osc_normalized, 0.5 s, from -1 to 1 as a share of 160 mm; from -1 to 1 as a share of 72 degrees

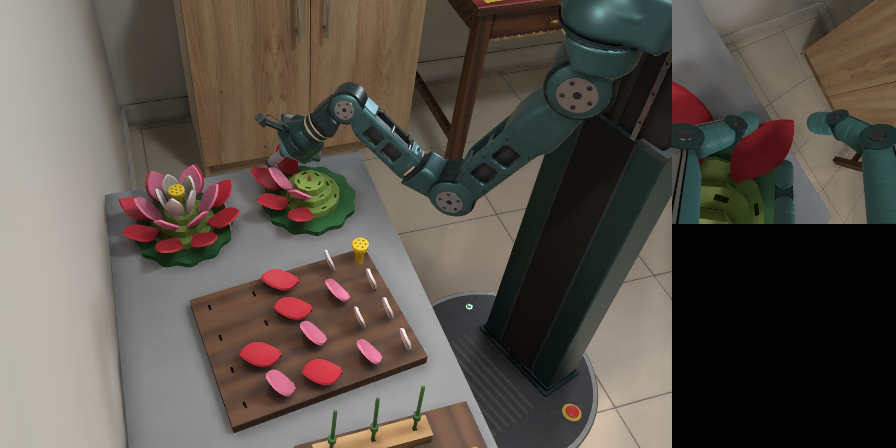R 343 -468 69, -4 -65 -76, -96 -18 20, 51, tips 0 -34 153, 28 16 152, -30 18 153. Base. Camera 913 504 1057, -40 -55 -74, -83 56 3

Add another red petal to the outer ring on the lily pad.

[0.001, 0.007, 0.102, 0.000, 0.000, 0.000, 0.22, 0.000, -0.032, 0.001, 0.020, 0.011, 0.000, -0.021, 0.008, 0.001, 0.000, 0.000, 0.000]
